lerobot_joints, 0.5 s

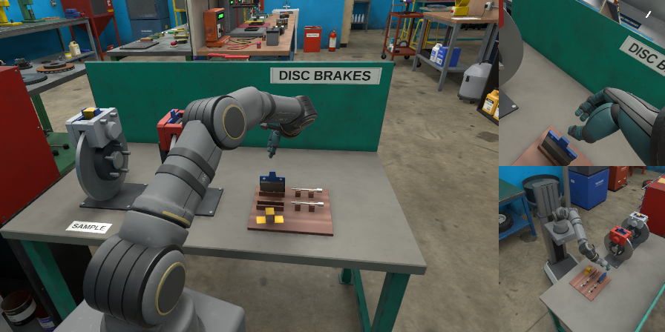R joints -1 54 -20 58 63 55 -55, 665 22 905, -6 30 -95, 93 37 5, 19, tips 13 23 105, 17 55 106, 4 55 105. Torso joints 497. Base. Camera -144 -254 1350, 79 34 -50, 38 -92 -3
{"j1.pos": -1.4, "j2.pos": 53.6, "j3.pos": -20.2, "j4.pos": 58.4, "j5.pos": 62.8, "j6.pos": 54.8, "j7.pos": -55.0, "grip.pos": 24, "thumb_x.pos": 12.8, "thumb_y.pos": 23.2, "thumb_z.pos": 104.6, "index_x.pos": 17.3, "index_y.pos": 55.4, "index_z.pos": 105.5, "middle_x.pos": 3.5, "middle_y.pos": 55.1, "middle_z.pos": 105.2, "t1.pos": 496.7, "forward.pos": 0.0, "left.pos": 0.0, "turn_left.pos": 0.0}

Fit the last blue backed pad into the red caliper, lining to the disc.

{"j1.pos": -1.8, "j2.pos": 55.9, "j3.pos": -20.6, "j4.pos": 59.6, "j5.pos": 63.6, "j6.pos": 50.9, "j7.pos": -49.6, "grip.pos": 24, "thumb_x.pos": 13.0, "thumb_y.pos": 23.5, "thumb_z.pos": 104.9, "index_x.pos": 17.3, "index_y.pos": 55.4, "index_z.pos": 105.5, "middle_x.pos": 3.6, "middle_y.pos": 55.2, "middle_z.pos": 105.1, "t1.pos": 496.7, "forward.pos": 0.1, "left.pos": -0.1, "turn_left.pos": 0.0}
